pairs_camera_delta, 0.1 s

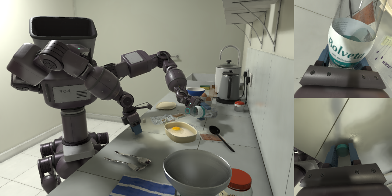R -52 160 1023, 30 88 36, 40 23 -89, 32. L 310 82 1094, 59 54 -60, -37 84 39, 60. Camera 449, -2 -97 -26

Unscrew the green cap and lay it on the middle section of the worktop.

R: position x=+0 y=-1 z=+0 grip=-7 | L: position x=+0 y=-1 z=+0 rotation rx=+0.1 ry=-0.1 rz=+0.0 grip=-3
